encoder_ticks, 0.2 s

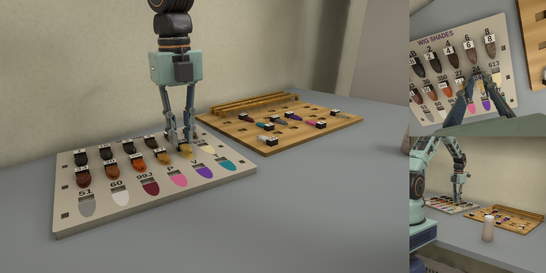R joints -15 43 -4 78 4 59 21, 604 127 52, 0 1 -100, -20 -98 -1, 23. Torso joints 352. Base. Camera 156 405 275, 73 -56 -40, -62 -78 -4
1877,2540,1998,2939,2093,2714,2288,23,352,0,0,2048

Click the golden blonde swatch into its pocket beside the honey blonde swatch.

1878,2545,1998,2942,2093,2706,2287,0,352,0,0,2048
